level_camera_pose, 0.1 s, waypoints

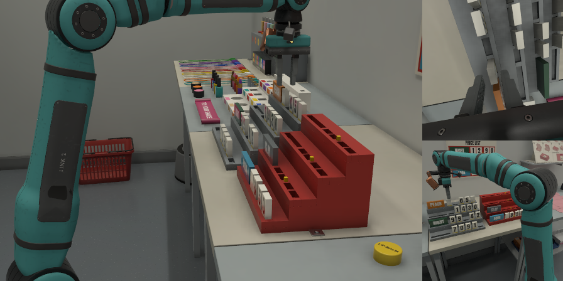R 201 252 1279, 0 100 -1, -99 0 -10, 26. Camera 432, 0 31 95, 100 1 0
R550563570500600499401500490026

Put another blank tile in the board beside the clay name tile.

R551563571500600500401500490026
